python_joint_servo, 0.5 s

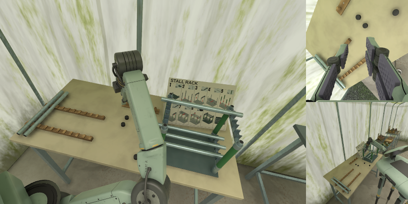R joints 48 113 -48 94 -59 101 85, 650 114 333, 20 37 -91, -29 -86 -41, 32. Torso joints 568. Base. Camera 348 -272 781, 57 43 -70, 67 -74 9
arm.servo_j([0.839, 1.978, -0.836, 1.647, -1.034, 1.762, 1.479])
arm.gripper.move(0.032)
torso.move(0.568)
base.move(0.000, 0.000, 0.000)

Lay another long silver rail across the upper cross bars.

arm.servo_j([0.659, 1.999, -0.913, 1.802, -1.018, 1.669, 1.556])
torso.move(0.569)
